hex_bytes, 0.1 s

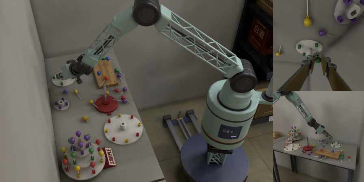R -465 1297 1489, -56 66 51, -77 -18 -61, 23. Base. Camera 1397, 0 69 72, 100 0 0

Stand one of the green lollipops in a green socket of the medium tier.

8177F2822800800800FF4800800800
